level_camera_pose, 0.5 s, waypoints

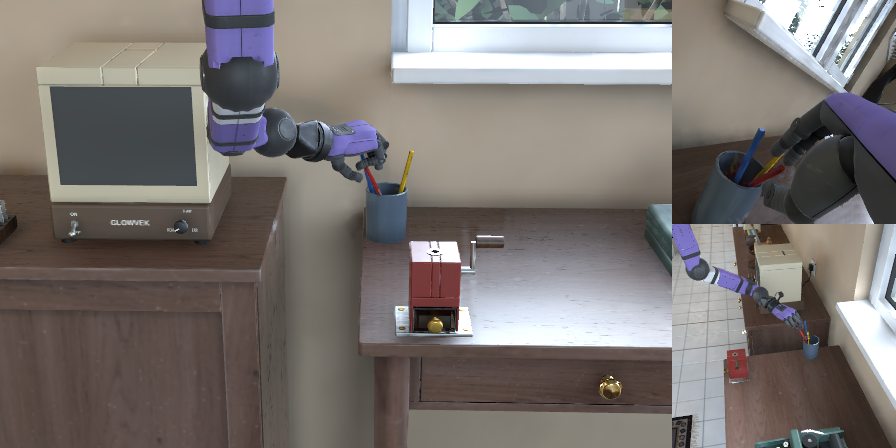R 49 507 1604, 35 82 45, 76 -53 37, 23, tips 15 28 122, 24 66 123, 6 66 122, -8 32 78, -18 32 70. Base. Camera 655, 0 36 93, 100 1 0
R512627651535582545576447537023t500500500i500500500m500500500r500500500l500500500 B500500500

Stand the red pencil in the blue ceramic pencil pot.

R513628652534582545576447537024t499500500i500501500m500501500l500501500
